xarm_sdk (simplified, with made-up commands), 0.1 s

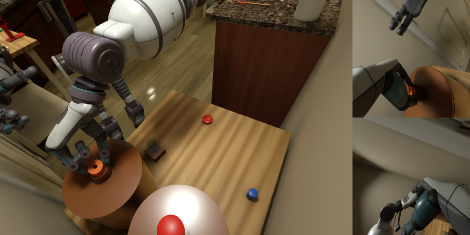R 410 -247 374, 56 80 21, 83 -54 -14, 119, tips 21 -14 152, 30 130 154, 6 130 155. L 613 -220 244, 36 -9 -93, 22 98 -2, 15, tips 23 -32 153, 23 -81 154, 8 -56 79. Base. Camera 916 -162 628, -52 36 -77, 67 74 -11
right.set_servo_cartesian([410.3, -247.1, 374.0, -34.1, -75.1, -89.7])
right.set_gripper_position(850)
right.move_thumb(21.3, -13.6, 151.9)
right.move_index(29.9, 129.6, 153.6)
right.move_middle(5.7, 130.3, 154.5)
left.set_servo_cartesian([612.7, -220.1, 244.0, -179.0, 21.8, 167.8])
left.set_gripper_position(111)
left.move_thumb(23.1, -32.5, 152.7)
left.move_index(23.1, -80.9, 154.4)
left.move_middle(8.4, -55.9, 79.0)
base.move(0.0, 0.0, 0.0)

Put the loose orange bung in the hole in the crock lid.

right.set_servo_cartesian([410.8, -247.3, 373.4, -34.2, -75.0, -89.6])
right.move_thumb(21.2, -13.5, 151.9)
right.move_index(30.0, 129.5, 153.6)
left.set_servo_cartesian([613.7, -220.4, 248.0, -179.0, 21.8, 167.8])
left.set_gripper_position(116)
left.move_thumb(23.1, -31.5, 152.7)
left.move_index(23.1, -81.9, 154.4)
left.move_middle(8.4, -55.1, 79.7)
base.move(-0.1, 0.0, 0.0)
